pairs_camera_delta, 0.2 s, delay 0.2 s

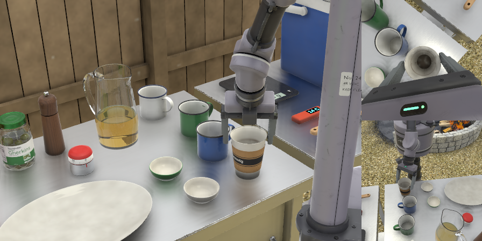R 164 42 1378, 6 65 76, 100 1 -9, 96. Camera 1708, -3 -88 -48

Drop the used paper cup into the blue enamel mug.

position x=+0 y=+0 z=+0 grip=-4
